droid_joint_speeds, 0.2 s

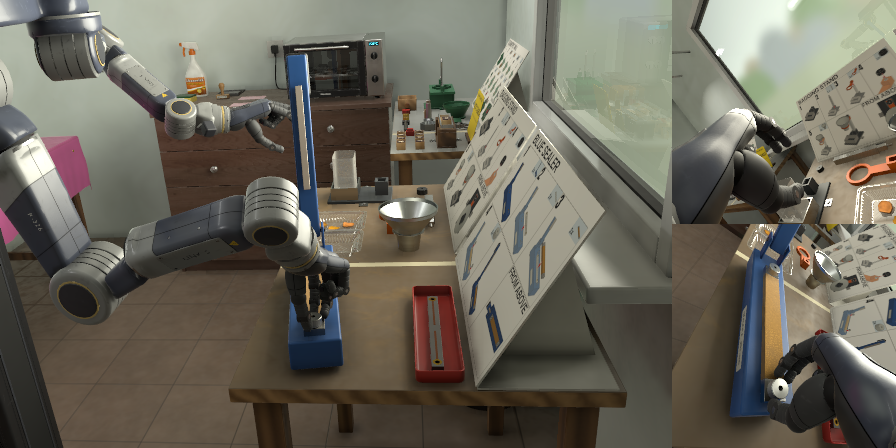R joints 2 25 16 84 30 -100 -73, 493 -190 82, 0 -1 -100, 44 90 -1, 26, tips 15 26 124, 24 67 125, 7 67 125, -10 40 65, -21 39 58. L joints 95 84 -133 121 -46 -53 124, 460 378 220, 68 17 -71, -69 -17 -70, 47, tips 15 -16 124, 23 -77 126, 6 -78 126, -10 -40 66, -22 -39 59. Torso joints 635. Base. Camera 511 -1008 554, 3 93 -37, 100 -6 -7

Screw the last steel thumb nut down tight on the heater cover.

[0.27, 0.55, -0.34, -0.83, 0.15, -0.70, -1.32, 0.80, 0.000, 0.005, 0.000, 0.002, -0.005, 0.000, 0.001, -0.013, 0.000, 0.000, 0.000, 0.000, 0.000, 0.000, 0.000, 0.01, 0.00, 0.00, 0.01, -0.01, 0.00, 0.00, 0.52, 0.000, 0.000, 0.000, 0.000, 0.000, 0.000, 0.000, 0.000, 0.000, 0.000, 0.000, 0.000, 0.000, 0.000, 0.000, 0.000, 0.000, 0.000, 0.00]
